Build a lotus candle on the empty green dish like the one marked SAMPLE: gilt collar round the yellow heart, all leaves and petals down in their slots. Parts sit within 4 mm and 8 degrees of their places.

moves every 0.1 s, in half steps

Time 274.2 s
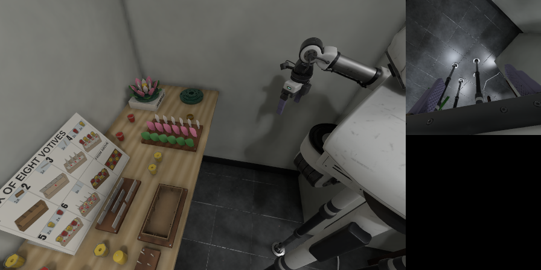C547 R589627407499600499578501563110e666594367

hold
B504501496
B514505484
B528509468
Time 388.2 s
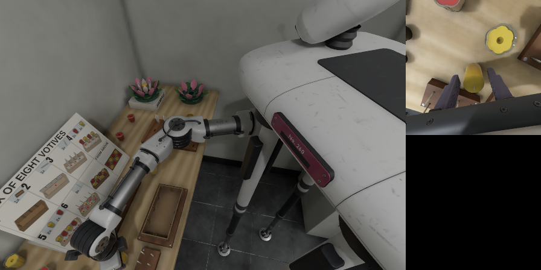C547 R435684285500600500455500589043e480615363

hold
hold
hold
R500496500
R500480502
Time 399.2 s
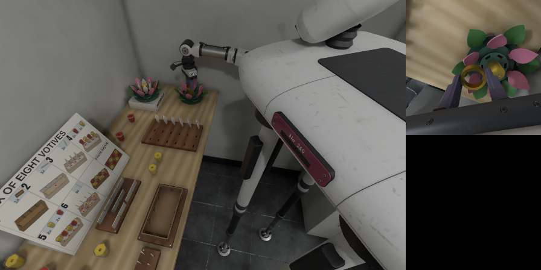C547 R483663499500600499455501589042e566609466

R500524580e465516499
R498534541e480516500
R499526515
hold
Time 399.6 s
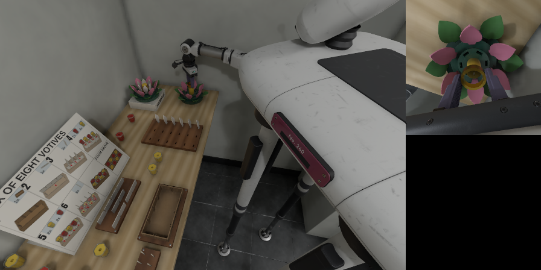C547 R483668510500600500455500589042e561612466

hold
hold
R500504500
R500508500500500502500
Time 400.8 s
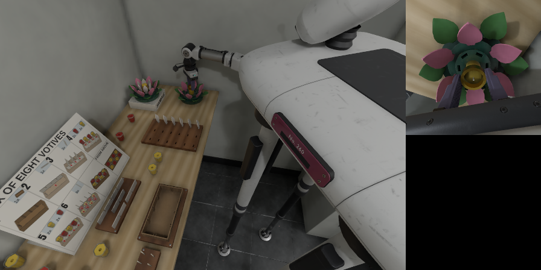C547 R483673511499600500455500589042e562615467

R500510500
R500512500
R500512500
R500512500
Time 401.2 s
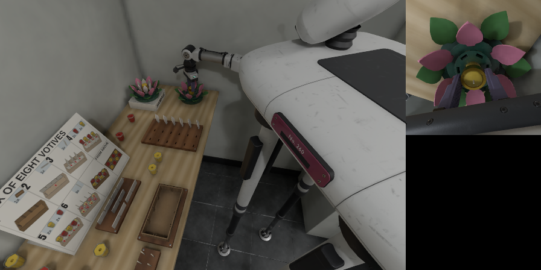C547 R483676511499600500455500589042e562616467

R500512500
R500512500
R500510500
R500510500
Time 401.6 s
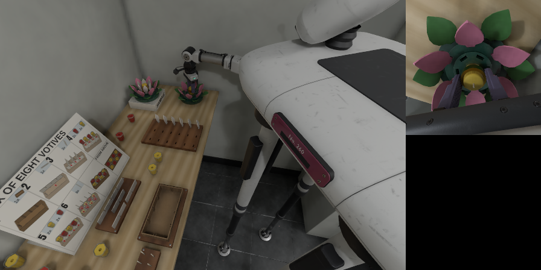C547 R483678511499600500455500589042e562618467

R500510500
R500512500
R500512500
R500512500
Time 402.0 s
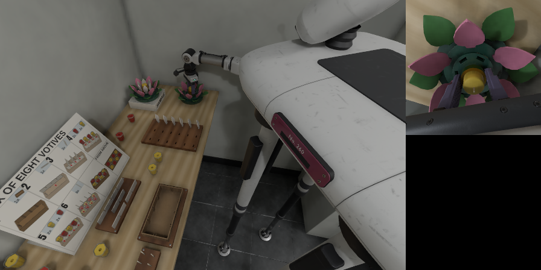C547 R483681511499600500455500589042e562619467

R500510500
R500510500502500500500
R500508500
hold
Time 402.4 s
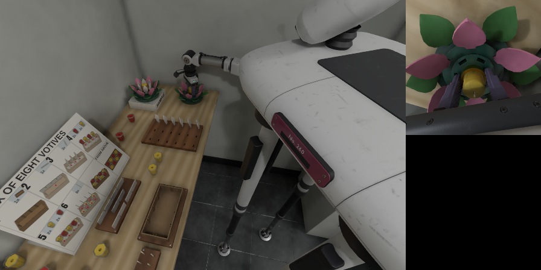C547 R483682510499600501455499589042e563620467

hold
R500502500500500500518
hold
hold
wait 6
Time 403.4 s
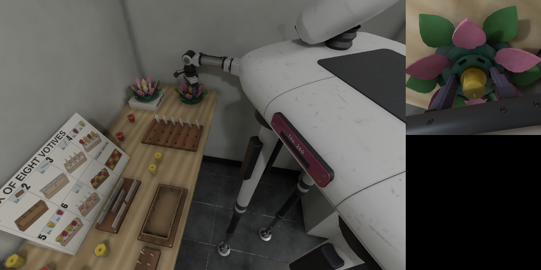C547 R483683510500600501455499589060e563620467

hold
R500490500
R500474500
R499446496498496500500
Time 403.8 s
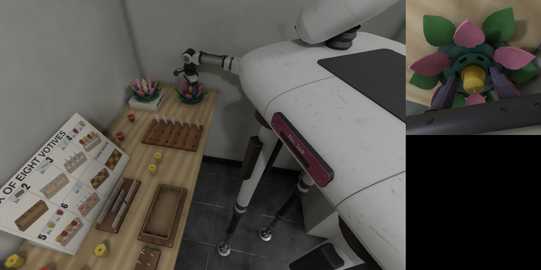C547 R483680511500600501455499589060e563619467

R499418488498490498500e502450498
R503402467495480497500e511440496
R507400437495472497500e522446497
R510418410493464497500e534458497
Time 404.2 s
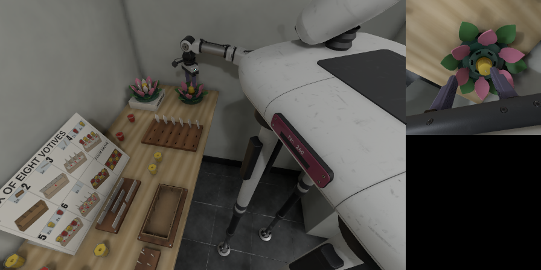C547 R484659501501600498441502581060e565609466

R513444389493460495500e536472498
R514474374491456494460e533488499
R515494368490454492460e522496499
R516510370492454491460e518506500
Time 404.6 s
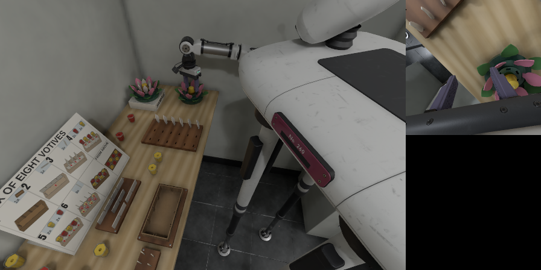C547 R487654479505600495421508561060e572605466

R516522370492454491500e511514502
R518534372492456491465e500514502
R519546375494460493500e496522503
R517554386494466493500e486524503
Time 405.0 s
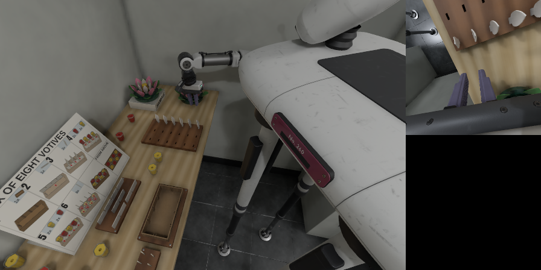C547 R491661449513599494406514530018e573607466

R514562401497472495500
R511560428497480496500
R510550461498488498500
R507532486
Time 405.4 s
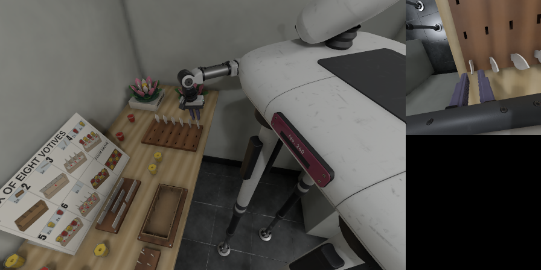C547 R493671437516599495403517518017e570613467

R503516495
hold
hold
hold
R502508500
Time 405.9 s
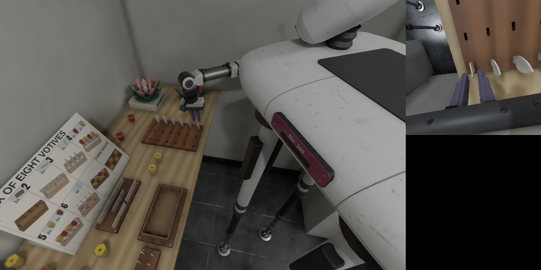C547 R494673437516599495403517518017e570614467

R504516497
R505522495
R505524495
R504522497502500498500e502502502
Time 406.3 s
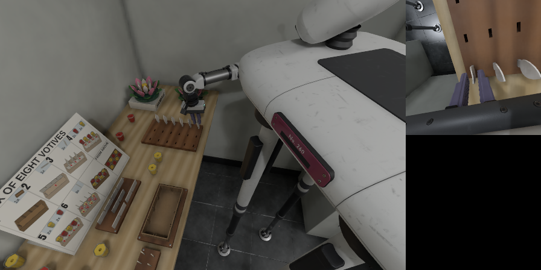C547 R495678436516599494403517518017e571617467

R502516500502500500483
R500508500
hold
hold
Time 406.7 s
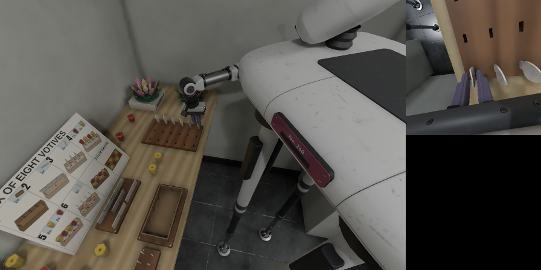C547 R495679436516599495403517518007e571617467

hold
hold
R500496500
R500480500
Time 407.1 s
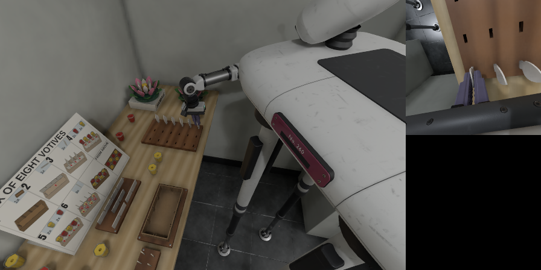C547 R495678436516599495403517518006e571617467

R499462504
R492442530
R485432563e502464498
R476430591e501446496
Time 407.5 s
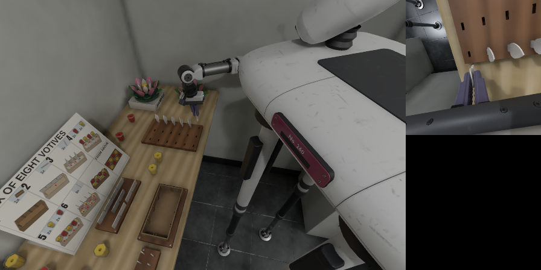C547 R493668442516599495403517518006e571611467

R471432606500500502500e492432491
R467438615e482444492
R468446619503500504500e476472495
R467454624e469488496
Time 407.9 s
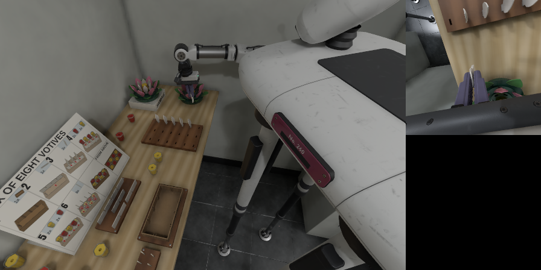C547 R486654469515599495403515518006e568601465

R467462625e456490495
R466472628502500502500e443490492
R466488628505500503500e435500491
R467512625e423518492
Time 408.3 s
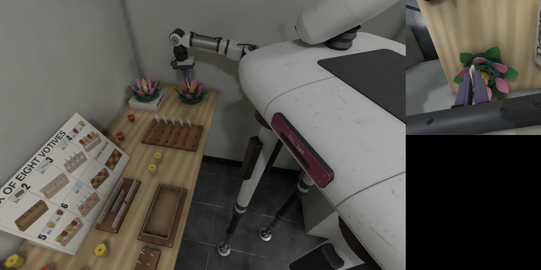C547 R480649492513599496403514518006e556600464

R469540617e417532487
R476570589502498502500e432540488
R484586559
R492578530504500501500
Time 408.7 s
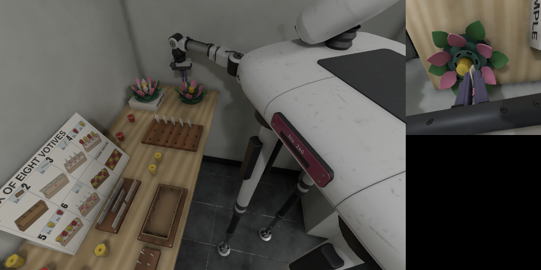C547 R474664512512599496402513518006e542607462

R498556511
R498530502
hold
R500502500
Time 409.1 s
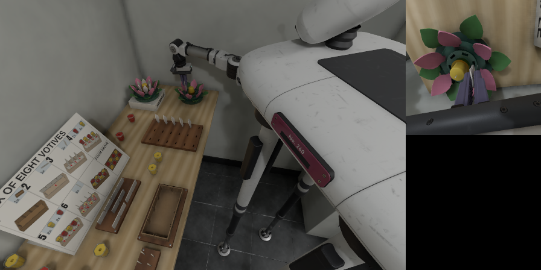C547 R474669512512599498402512518006e541611462

hold
hold
R500504500
R502508500
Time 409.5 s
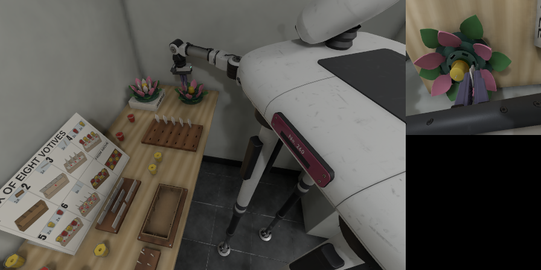C547 R474670512512599498402512518006e542611462

R502510500498500502500
R502510502
R500510500500500500500
R500510500
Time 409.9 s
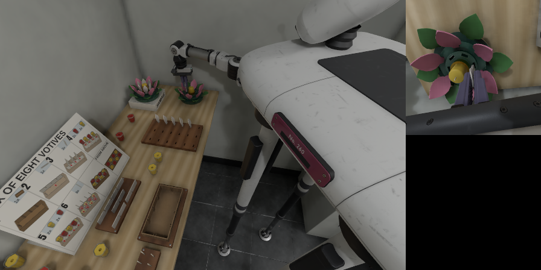C547 R475671512511599497402511518006e542613463

R500510500
R500510500
R500512500
R500512500
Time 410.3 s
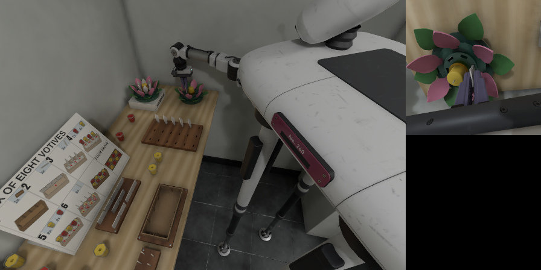C547 R475674512511599497402512518006e542614463

R500510500
R500510500
R500510500
R500510502
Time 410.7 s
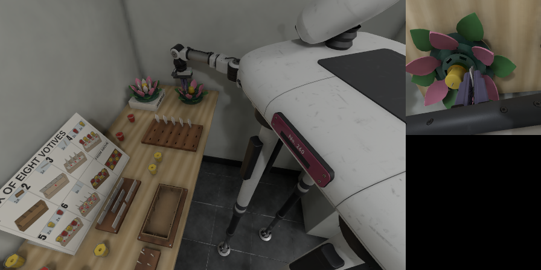C547 R475676512511599497402512518006e542615463

hold
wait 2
R500500500500500500512
hold
hold
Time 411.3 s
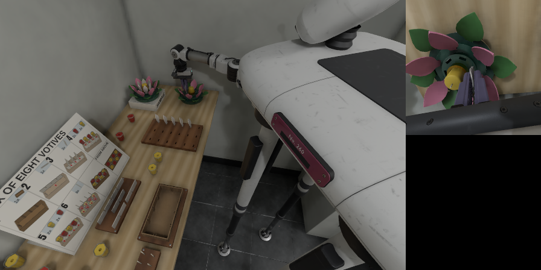C547 R475676512511599497402512518006e542616463

hold
hold
hold
R498492500
R498478500
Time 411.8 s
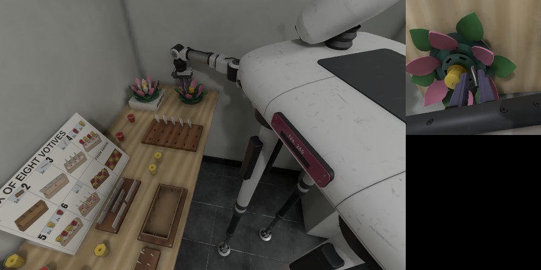C547 R474675512511599497402512518018e542615463

R495460497e497474496
R496442489e502464498
R496438460e523462503
R502450422502500498500e550470512
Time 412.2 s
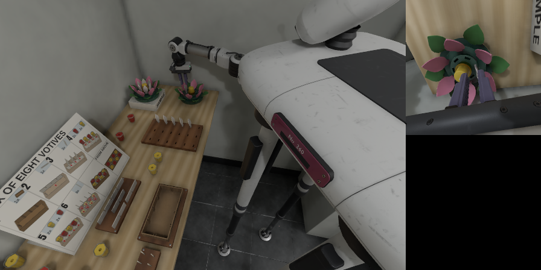C547 R474664507511599497402512518018e544609463

R506468392e564474513
R510484375501500496500e559480510
R511494369501500496500e548486506
R513498367501500496500e536492505
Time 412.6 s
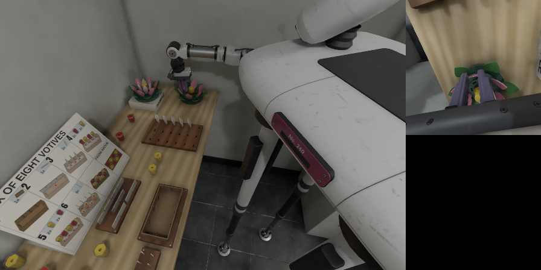C547 R476660485514599500403513518018e556604465

R515506366501500496500e525494503
R515510368e515494501
R514518370499500496500e502498500
R515524376499500496500e492506500
